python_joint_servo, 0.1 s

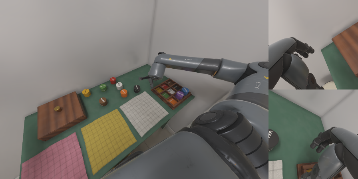R joints 25 91 -32 118 -132 72 -111, 500 -360 901, -3 -14 -99, 89 -45 4, 63, tips 17 6 124, 27 86 125, 6 87 125, -13 40 67. L joints -11 57 35 138 58 -99 34, 420 438 1059, 0 -1 -100, -96 -26 0, 96, tips 17 13 122, 29 -106 123, 6 -107 125, -18 -107 121. Torso joints 626. Base. Head -26 49. Camera 120 -34 1378, 59 -29 -75, -44 -90 0
right.servo_j([0.439, 1.587, -0.555, 2.066, -2.297, 1.261, -1.941])
right.gripper.move(0.063)
right.move_thumb(0.017, 0.006, 0.124)
right.move_index(0.027, 0.086, 0.125)
right.move_middle(0.006, 0.087, 0.125)
right.move_ring(-0.013, 0.040, 0.067)
left.servo_j([-0.189, 0.996, 0.619, 2.409, 1.004, -1.725, 0.590])
left.gripper.move(0.096)
left.move_thumb(0.017, 0.013, 0.122)
left.move_index(0.029, -0.106, 0.123)
left.move_middle(0.006, -0.107, 0.125)
left.move_ring(-0.018, -0.107, 0.121)
torso.move(0.626)
base.move(0.000, 0.000, 0.000)
head.move(-0.451, 0.851)

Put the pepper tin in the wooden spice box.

right.servo_j([0.517, 1.462, -0.587, 2.042, -2.361, 1.338, -1.973])
right.gripper.move(0.064)
right.move_thumb(0.017, 0.007, 0.124)
right.move_index(0.028, 0.087, 0.125)
right.move_middle(0.006, 0.088, 0.125)
